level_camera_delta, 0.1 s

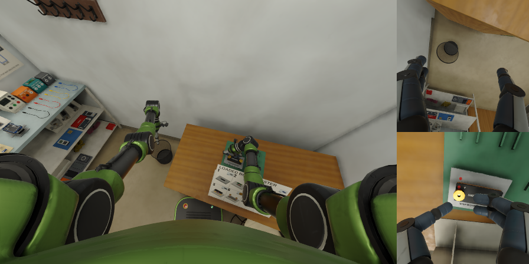R 254 971 373, 0 100 0, 100 0 -9, 34, tips 0 -26 130, 12 25 131, -12 25 131. L -287 858 502, 0 100 0, -3 0 -100, 126, tips 0 75 145, 12 -74 147, -12 -74 147. Base. Camera 1049, 0 86 52, 100 0 0

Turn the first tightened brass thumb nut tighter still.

R550474492500500500532t500481515i500515513m500515513 L500500500 B500500500
